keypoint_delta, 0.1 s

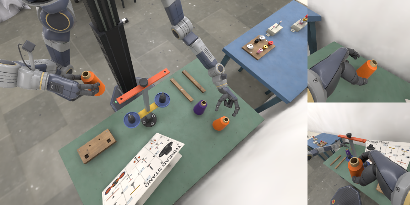R -250 497 304, 44 71 55, 78 0 -62, 47, tips 15 15 124, 24 77 125, 6 77 125, -10 43 56, -22 41 51. L 390 799 291, -28 47 -84, -95 0 31, 80, tips 15 1 124, 23 -94 126, 6 -94 125, -10 -40 66, -21 -39 59. Base. Camera 900, -1 92 40, 100 1 0

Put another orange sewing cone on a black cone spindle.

R500500500512500490488499509t503540487i498480495m500478493r500499501l500500500 L497505491t500500501i500500500m500500500r500500500l499500500 B500500500
